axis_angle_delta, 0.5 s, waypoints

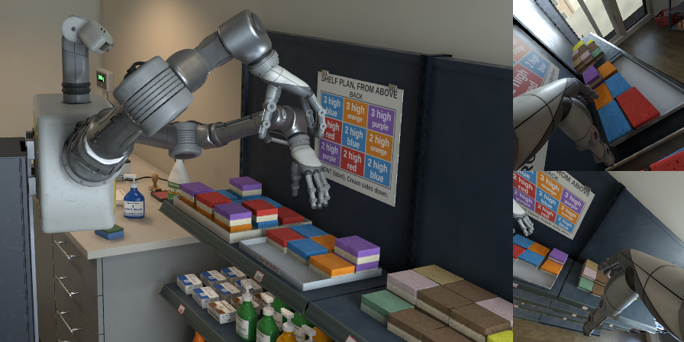R 465 -314 417, 0 0 -100, 100 0 0, 104, tips 9 -10 133, 25 112 135, 7 113 135, -11 113 131. L 687 132 126, 1 0 -100, -20 98 0, 104, tips 8 12 132, 25 -114 134, 7 -115 134, -11 -116 130. Base. Camera -84 -1800 733, 30 92 -25, 95 -30 3

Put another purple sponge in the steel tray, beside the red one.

right position: 0.0 0.1 0.0; rotation: -0.99 -0.04 -0.13 0.1
left position: -3.5 20.0 -0.8; rotation: 0.67 -0.67 -0.32 2.0; thumb: 0.0 0.0 0.0; index: 0.0 0.0 0.0; middle: 0.0 0.0 0.0; ring: 0.0 0.0 0.0
base: 0.0 0.0 0.0
